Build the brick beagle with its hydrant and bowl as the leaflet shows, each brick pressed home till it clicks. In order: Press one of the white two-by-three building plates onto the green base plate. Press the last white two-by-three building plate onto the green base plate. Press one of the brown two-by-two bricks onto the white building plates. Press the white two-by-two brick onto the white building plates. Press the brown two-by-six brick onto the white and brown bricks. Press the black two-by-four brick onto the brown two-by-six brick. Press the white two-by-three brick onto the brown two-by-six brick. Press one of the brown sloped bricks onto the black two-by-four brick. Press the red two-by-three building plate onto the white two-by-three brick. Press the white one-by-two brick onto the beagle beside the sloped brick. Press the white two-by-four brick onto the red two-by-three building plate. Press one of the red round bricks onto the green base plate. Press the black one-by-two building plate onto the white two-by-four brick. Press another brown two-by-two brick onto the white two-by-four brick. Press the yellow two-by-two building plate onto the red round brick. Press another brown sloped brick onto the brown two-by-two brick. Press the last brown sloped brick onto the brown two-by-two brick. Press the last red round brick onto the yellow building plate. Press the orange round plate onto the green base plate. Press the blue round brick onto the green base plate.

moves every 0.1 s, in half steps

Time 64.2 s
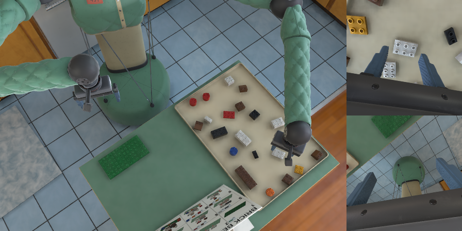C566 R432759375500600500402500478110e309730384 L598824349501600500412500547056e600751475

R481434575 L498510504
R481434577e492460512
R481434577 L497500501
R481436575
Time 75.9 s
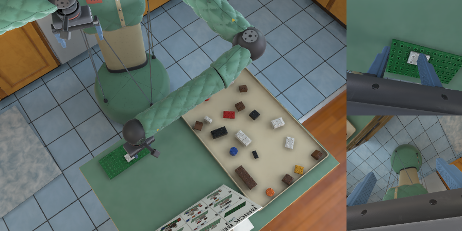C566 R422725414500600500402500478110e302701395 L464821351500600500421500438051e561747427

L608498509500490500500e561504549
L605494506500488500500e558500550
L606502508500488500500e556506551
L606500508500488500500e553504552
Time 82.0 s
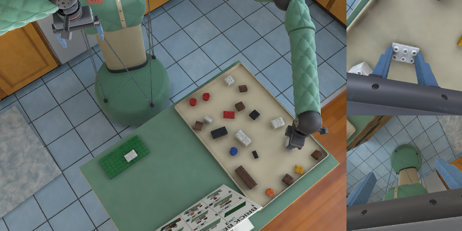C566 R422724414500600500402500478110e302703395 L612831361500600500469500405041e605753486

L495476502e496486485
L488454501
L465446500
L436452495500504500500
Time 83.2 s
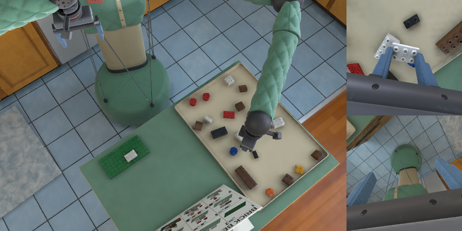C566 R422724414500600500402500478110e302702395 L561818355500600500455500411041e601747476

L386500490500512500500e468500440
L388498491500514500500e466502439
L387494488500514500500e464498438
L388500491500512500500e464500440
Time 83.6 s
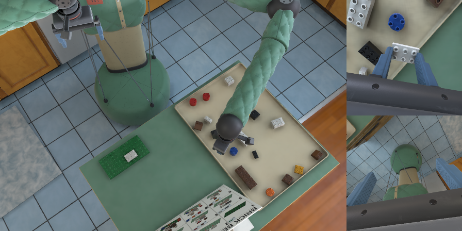C566 R422724414500600500402500478110e303702395 L540817353501600500447500415041e595746466

L388502491499512502500e459504435
L389500489499514502500e456502436
L389498489500514500500e453502435
L388498491500514500500e446504430
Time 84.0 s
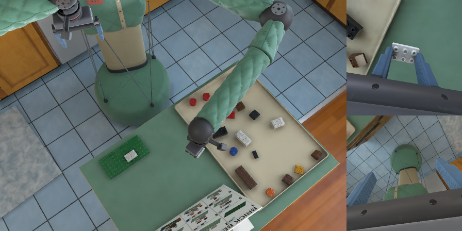C566 R422724414500600500402500478110e303703395 L514817350500600500438500422041e587746454

L390498490500512500500e446500434
L390500490500512500500e441506432
L390500490500512500500e441506436
L388500491499514502500e434506433
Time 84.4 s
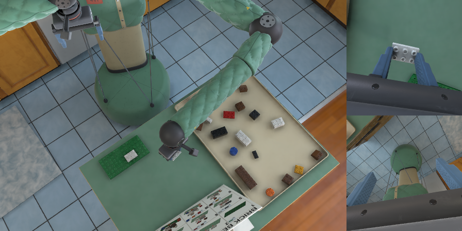C566 R422724414500600500402500478110e303702395 L490817347500600500431500428041e576746441

L390500490499512502500e434504437
L390500490500512500500e428502437
L390498490500512500500e423506437
L390500490500510500500e422506440
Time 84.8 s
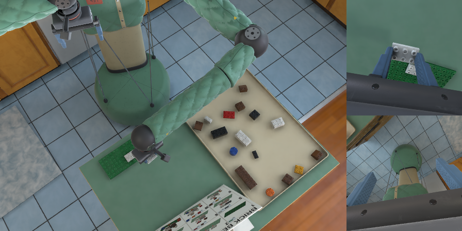C566 R422724414500600500402500478110e303702395 L466817344500600501425500434041e563746428

L388500491499510502500e417508441
L390502490497510501500e415510444
L397508491498510499500e416512449
L408520494500510500500e422518458
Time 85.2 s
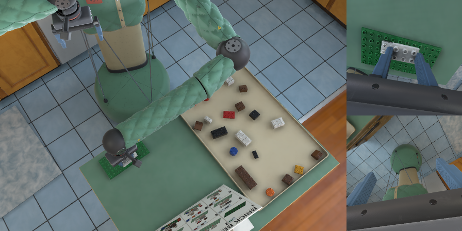C566 R422724414500600500402500478110e302702395 L443818341501600500420501440041e546747417

L430526495
L454540499
L480532500
L497530503
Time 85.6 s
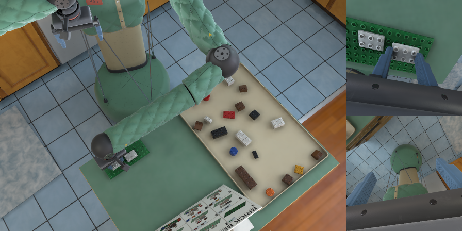C566 R422724414500600500402500478110e303703395 L435825340500600500419500441041e537750412

L502522501
L501512503
hold
hold
hold
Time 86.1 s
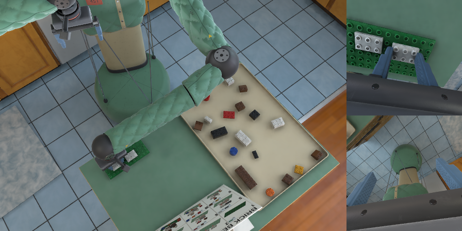C566 R422724414500600500402500478110e303703396 L434828340500600500419500441041e537752412

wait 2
L504502502
L505502502
hold
L503500503
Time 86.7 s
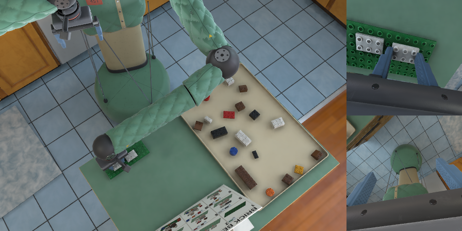C566 R422724414500600500402500478110e303703396 L435828340500600500419500441041e537752412

hold
hold
L501504503500502500500
L500508504
hold
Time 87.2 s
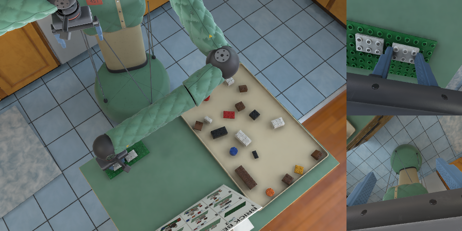C566 R422724414500600500402500478110e303703396 L435828341500600500419500442041e537753412

L501504503
L501504503
L503506503
hold
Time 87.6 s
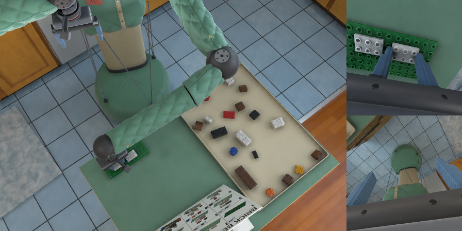C566 R422724414500600500402500478110e303703396 L435830341500600500419500442041e537753412

hold
L502502501501500498500
hold
hold
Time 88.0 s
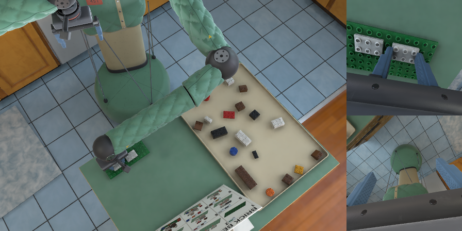C566 R422724414500600500402500478110e303703396 L435830341501600501418501442041e537753412

L501508503
L501514503
L501520503e491510496
L501522503
L501520503
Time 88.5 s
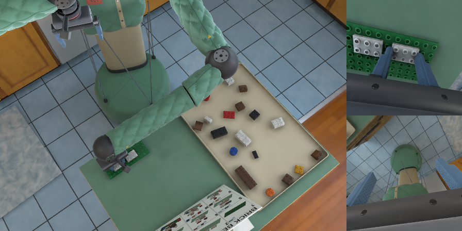C566 R422724414500600500402500478110e303703395 L435831341501600500419501442041e536753412

L501516503
L501510503
L501502503
hold
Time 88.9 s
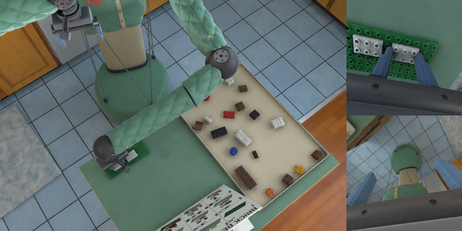C566 R422725414500600500402500478110e303703395 L435831341501600501419501442041e537753412

L501500503
hold
hold
L501500503500500500510
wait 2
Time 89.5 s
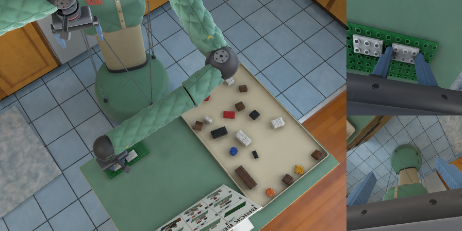C566 R422724414500600500402500478110e303703396 L435831341501600500419501442041e537753412

hold
L503498503
L505478504
L512460508499502502500
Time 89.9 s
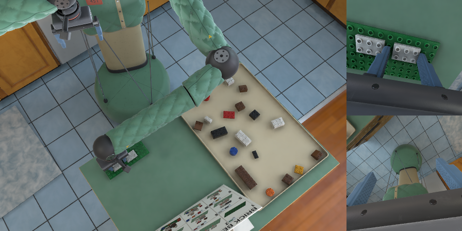C566 R422724414500600500402500478110e303703396 L435829341501600501419501442051e537752412

L537456519499508502500e533480515
L565466531500516500500e555478529
L583476540500524500500e570486538
L595490547500530500496e579500549
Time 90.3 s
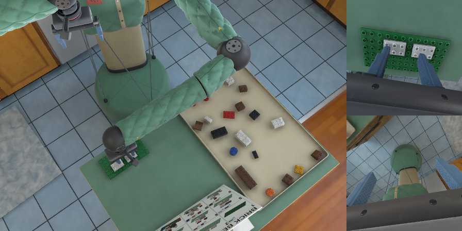C566 R422725414500600500402500478110e303702395 L447822347501600500413501452051e549748419

L599490547500536500500e583494555
L600504550503538499500e581506559
L598494546500540500500e578496561
L600502550500542500500e574500564
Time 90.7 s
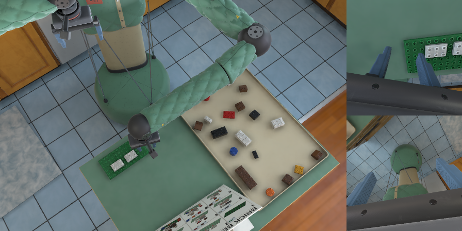C566 R422724414500600500402500478110e302702395 L468820357500600500403500478047e568746432

L599500549500542500500
L598498546502542501500
L598498546503542499500
L598500546501542498500e561500574
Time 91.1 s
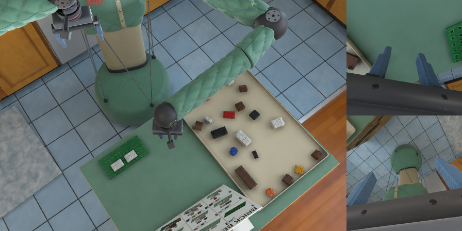C566 R422724414500600500402500478110e303703395 L490820367500600500400500510047e584747449

L595500547500544500500e558496576
L597500548500544500500e554496579
L597502548500544500500
L599498547501544498500
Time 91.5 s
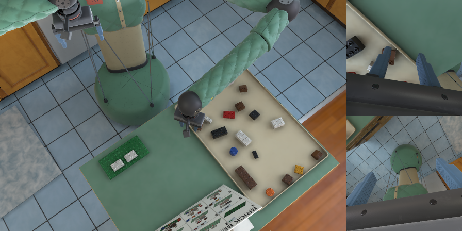C566 R422724414500600500402500478110e303703395 L511820377500600499409500542047e597746468

L598498546501542498500
L593500546500542500500e539502583
L597500548500542500500e535500584
L597498548501540498500e532502585
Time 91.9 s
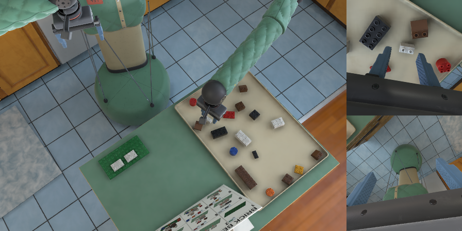C566 R422724414500600500402500478110e303702395 L529820386499600499424500565047e606747489

L597500548501538498500e526504580
L595502547500536500500e523506581
L592502544500534500500
L582508541501528498500
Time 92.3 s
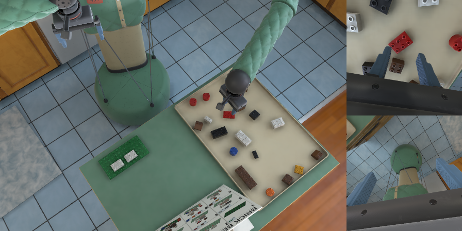C566 R422724414500600499402500478110e302702395 L553819397499600499448500585047e611748508

L567514532501518498500
L552518526500510500500
L528524515
L510524507
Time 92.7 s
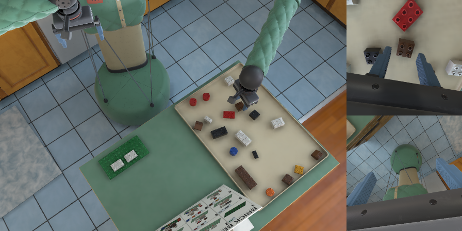C566 R422724414500600500402500478110e302702395 L564824403499600500456500590047e613750518

L499514502
hold
hold
hold
hold
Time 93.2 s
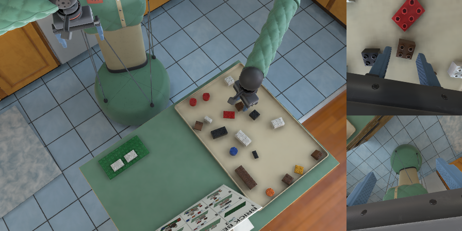C566 R422724414500600500402500478110e302702395 L565825403499600500456500590047e613751518

hold
L494500499
hold
L496498500
hold
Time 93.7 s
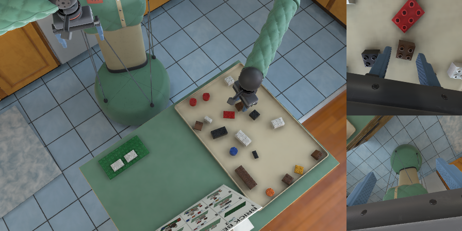C566 R422724414500600500402500478110e302702395 L564825403499600500456500590047e613751518

hold
L497514503
L496528505
L498528505
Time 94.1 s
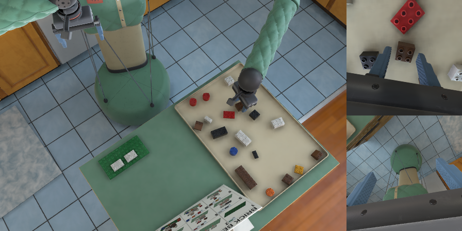C566 R422724414500600500402500478110e302702395 L564827403499600500456500590047e613751518

L498520504
hold
L497502501
hold
hold
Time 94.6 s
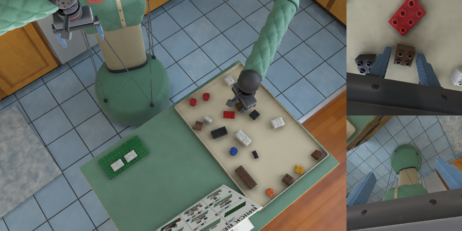C566 R422724414500600500402500478110e302702395 L564831403499600500456500590047e613752517

L497500501501500498460
L497500501501500498460
L497500501500500500460
L499500502500500500468
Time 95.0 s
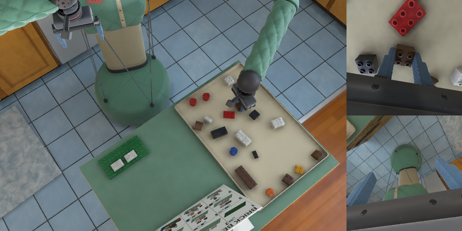C566 R422724414500600500402500478110e302702395 L564831403500600500456500590031e613752517

hold
hold
L496488500
Re503506497 L496466500e499486493
